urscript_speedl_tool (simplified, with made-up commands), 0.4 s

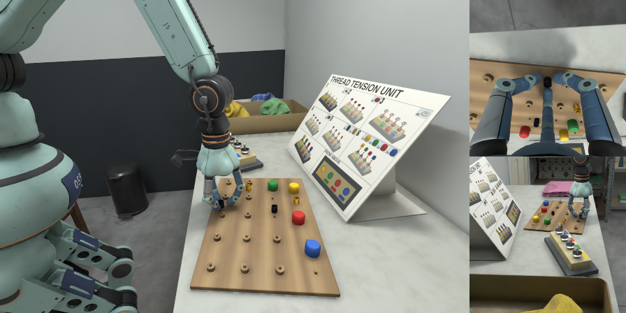R -49 331 455, 0 100 0, 48 0 87, 23, tips 0 -20 146, 17 10 146, -17 9 146. Camera 1118, -2 43 90, 100 5 0

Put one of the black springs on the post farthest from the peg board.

speedl(in_tool([0.000, 0.000, 0.000, 0.00, 0.00, 0.00]), a=5)
rq_move(232)
set_thumb([0.000, 0.015, -0.001])
set_index([-0.011, -0.005, 0.000])
set_middle([0.011, -0.005, 0.000])
